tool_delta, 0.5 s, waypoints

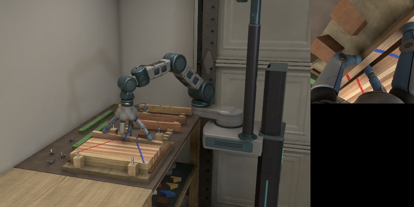R -145 597 1523, -4 100 2, -32 0 -95, 13, tips 0 -16 156, 118 0 143, 0 16 157, -119 0 142. Base. Camera 679, 0 27 96, 100 1 0

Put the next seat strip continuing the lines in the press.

R504500513500506500488t500523486i494500504m500462471r506500505 B500500500
